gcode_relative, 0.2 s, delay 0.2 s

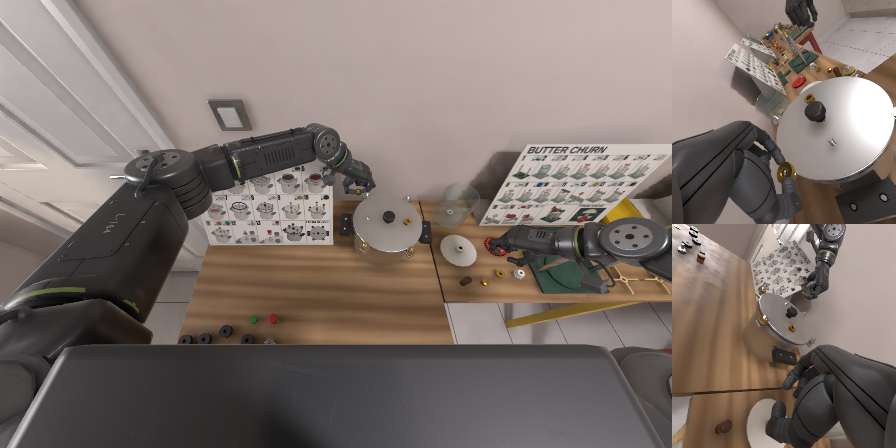R 336 -395 202, 0 0 -100, 65 76 0, 8, tips 15 25 91, 14 54 92, 5 36 62, -8 33 55, -18 33 50. L 540 -65 193, -2 0 -100, -14 99 0, 9, tips 14 -25 90, 15 -55 91, 5 -38 53, -9 -35 47, -18 -35 43. Base. Head 0 58. Camera 123 -2 694, 53 0 -85, 0 -100 0

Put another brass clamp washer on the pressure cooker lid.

T1 G91 G1 X0.0 Y0.0 Z0.0 A0.0 B0.0 C0.0 S8.0
T2 G91 G1 X5.8 Y-6.8 Z-11.4 A0.0 B0.0 C0.0 S0.0
